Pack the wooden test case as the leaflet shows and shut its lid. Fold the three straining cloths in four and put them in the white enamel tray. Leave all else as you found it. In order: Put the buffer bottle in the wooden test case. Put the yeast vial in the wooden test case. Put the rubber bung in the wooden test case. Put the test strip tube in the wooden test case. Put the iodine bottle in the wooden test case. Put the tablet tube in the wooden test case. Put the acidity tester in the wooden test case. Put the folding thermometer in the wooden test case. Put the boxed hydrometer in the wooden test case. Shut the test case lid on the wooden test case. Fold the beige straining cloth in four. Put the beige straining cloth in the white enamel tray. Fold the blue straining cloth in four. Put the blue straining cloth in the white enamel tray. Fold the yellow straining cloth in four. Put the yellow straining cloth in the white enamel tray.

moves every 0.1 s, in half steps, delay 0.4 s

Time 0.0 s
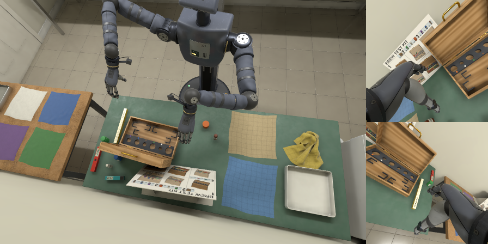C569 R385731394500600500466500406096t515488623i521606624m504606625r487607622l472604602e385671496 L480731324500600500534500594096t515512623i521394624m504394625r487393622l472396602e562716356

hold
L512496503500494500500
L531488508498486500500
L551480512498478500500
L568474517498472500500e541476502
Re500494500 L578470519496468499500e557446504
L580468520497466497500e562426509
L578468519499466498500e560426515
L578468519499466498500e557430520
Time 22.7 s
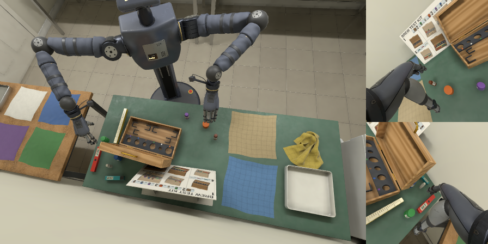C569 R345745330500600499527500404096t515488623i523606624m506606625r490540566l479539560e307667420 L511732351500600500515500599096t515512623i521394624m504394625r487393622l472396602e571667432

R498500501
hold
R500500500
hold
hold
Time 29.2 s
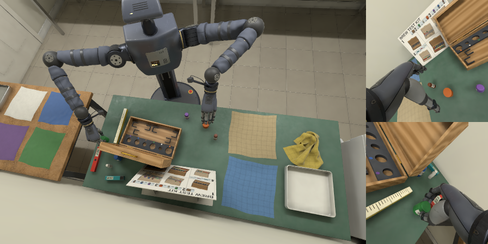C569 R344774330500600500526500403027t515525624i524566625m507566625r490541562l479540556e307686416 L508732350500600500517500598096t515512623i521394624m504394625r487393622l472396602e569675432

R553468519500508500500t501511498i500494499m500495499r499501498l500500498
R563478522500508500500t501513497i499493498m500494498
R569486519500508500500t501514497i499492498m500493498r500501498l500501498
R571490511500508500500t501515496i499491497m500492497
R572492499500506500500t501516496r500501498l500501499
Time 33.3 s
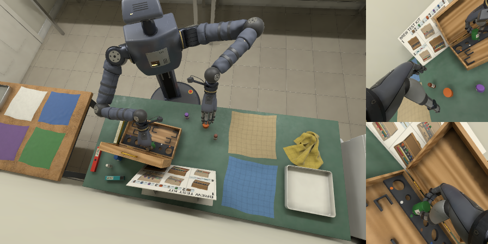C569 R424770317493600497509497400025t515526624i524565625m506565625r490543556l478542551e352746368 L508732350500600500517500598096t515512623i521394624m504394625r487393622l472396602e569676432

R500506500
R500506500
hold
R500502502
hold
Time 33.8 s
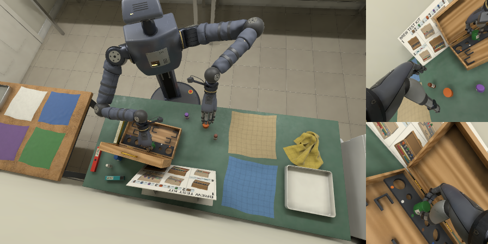C569 R424772317493600497508497400024t515526624i524565625m506565625r490543556l478542551e352747368 L508732350500600500517500598096t515512623i521394624m504394625r487393622l472396602e569676432

R500502500
hold
Rt501509498i499495499m500495498
Rt500501500i500499500m500499500
Rt500499500i500501500m500501500
Rt500498500i500503500m500503500
Rt500497500i500504500m500504500
Rt500493500i500507500m500509500r500499502l500500501
Rt500492500i500508500m500508500l501498503
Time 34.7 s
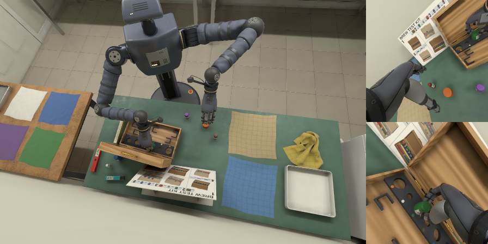C569 R424773317493600497508497400026t515525624i524566625m506566626r490543556l478542551e352747369 L508732350500600500517500598096t515512623i521394624m504394625r487393622l472396602e569676432

Rt500496500r500498506l501498506
Rr500499504l501499503
Rl500500502
Rr500500502l500500502
hold
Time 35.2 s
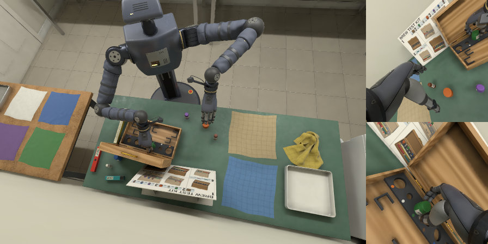C569 R424773317493600497509498400043t515517624i524575625m506575626r490542558l478540553e352747369 L509733350500600500517500598096t515512623i521394624m504394625r487393622l472396602e569676432

Rr500500502
Rr500500502l500500502
Rr500500502
R500490500r500500502l501500501
R500472502500498498500
R499450504503498495500l501499500
R497432505504496491500
R487430509504494491500
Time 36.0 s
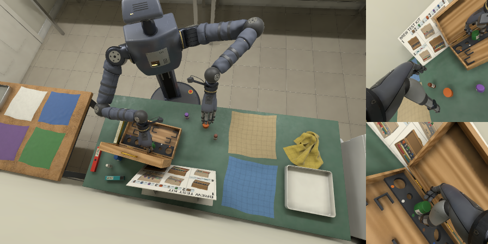C569 R424773317493600497509497400045t515517624i524576625m506576625r490541565l478540559e352747369 L508732350500600500517500598096t515512623i521394624m504394625r487393622l472396602e569676432

R467444517503492495500
R449464523500488498500
R434482527500486498500e422474541
R423492530500484500500
R420492532500484500500
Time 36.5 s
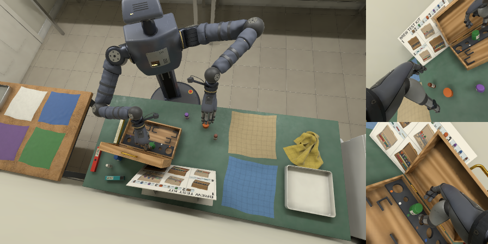C569 R423759318499600499512499401045t515517624i524576625m506576625r490541566l479539559e350743367 L509733350500600500517500598096t515512623i521394624m504394625r487393622l472396602e569676432

R420492532502484500500
R420492532502484500500
R420494532500486500500
R420494532500486500500
R421492530502484500500
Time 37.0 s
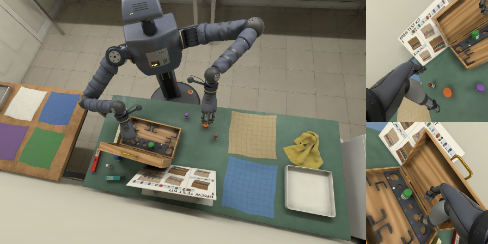C569 R405753326500600499525499403045t515517624i524576625m506576625r490541566l479539559e329735379 L508732350500600500517500598096t515512623i521394624m504394625r487393622l472396602e569676432

R422492524502484500500e464326596
R424492514500482500500
R423492502500480498500
R420494491500476498500
R418498480500472500500
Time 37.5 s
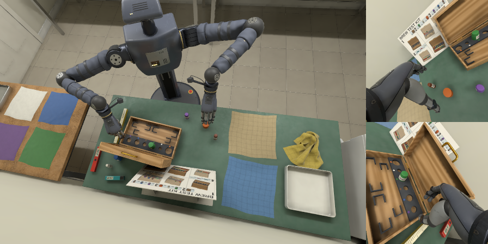C569 R383752335499600500539500408045t515517624i524576625m506576625r490541566l479539559e308707404 L508732350500600500517500598096t515512623i521394624m504394625r487393622l472396602e569676432

R423498471498468500500
R426500465500466500500
R429502460500464500500
R437502456500464500500
R449504448500468502500
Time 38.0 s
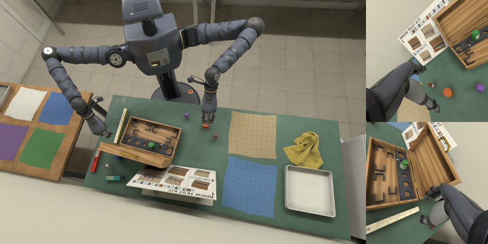C569 R361750334500600500558500418045t515517624i524576625m506576625r490541566l479539559e307682420 L509732350500600500517500598096t515512623i521394624m504394625r487393622l472396602e569676432

R461506441500476502500
R475510434500482502500
R487512427500486502500
R498514423500488502500
R509516422500488502500
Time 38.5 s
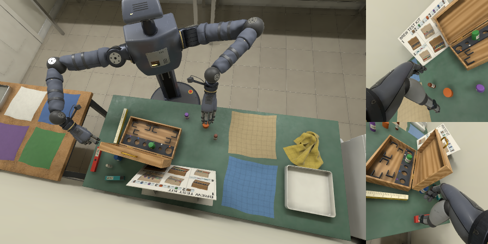C569 R343750323500600500580500441045t515517624i524576625m506576625r490541566l479539559e306697412 L508732350500600500517500598096t515512623i521394624m504394625r487393622l472396602e569676432

R520520425500490502500
R534524436500494502500
R545526451
R548526464
R545524474
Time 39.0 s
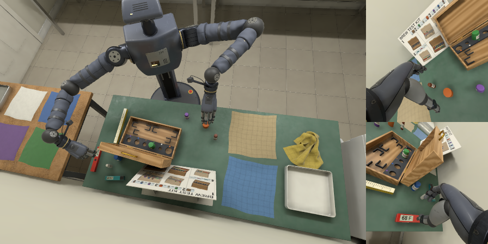C569 R340754303501600500588499453045t515517624i524576625m506576625r490541566l479539559e316719388 L508732350500600500517500598096t515512623i521394624m504394625r487393622l472396602e569676432

R537520482
R523514489
R511506497
R502500500500500500500
R500500500
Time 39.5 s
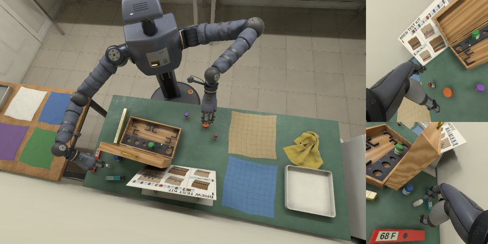C569 R351761290500600500590500456045t515517624i524576625m506576625r490541566l479539559e328725375 L508732350500600500517500598096t515512623i521394624m504394625r487393622l472396602e569676432

hold
R500500500
hold
R500502500t500502500m500499500
R504510499t500507499i499497500m500496499r500500499
R509520496t500502500i500499500m500499500r500499500
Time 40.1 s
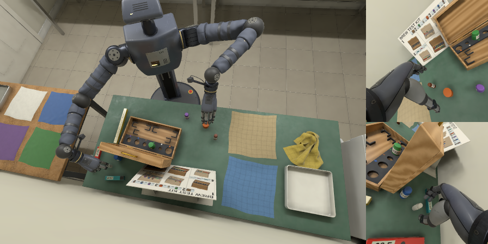C569 R355763288500600500590500456045t515517624i524576625m506576625r490541566l479539559e330726373 L508732350500600500517500598096t515512623i521394624m504394625r487393622l472396602e569676432

R512528495t500507499i500496500m500496499r500500499
R510532494t500499500i500498500m500499500r500500501e507508496
R508532494t500504500i500498500m500498500r499500500e505504497
R507532498t500497500i500501500m500501500r500500501
R504534499i500501500m500501500
R500530500t500497500
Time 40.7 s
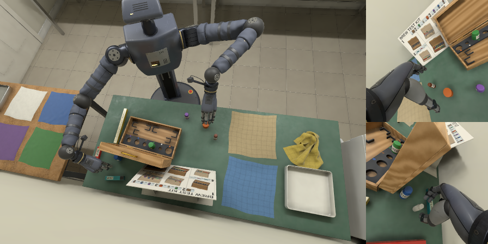C569 R356767288500600500590500456037t515522624i524574625m506573625r490540565l479539559e331727373 L508732350500600500517500598096t515512623i521394624m504394625r487393622l472396602e569676432

R500522500
R500512500
hold
hold
R500500500
